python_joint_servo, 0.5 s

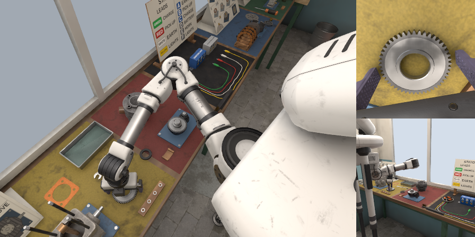R joints 23 100 -103 133 -91 73 -28, 504 232 15, 0 1 -100, -68 -73 -1, 110. Torso joints 624. Base. Camera 234 284 808, 37 -45 -81, -73 -68 5
arm.servo_j([0.405, 1.742, -1.793, 2.316, -1.597, 1.282, -0.496])
arm.gripper.move(0.110)
torso.move(0.624)
base.move(0.000, 0.000, 0.000)

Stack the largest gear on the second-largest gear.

arm.gripper.move(0.069)
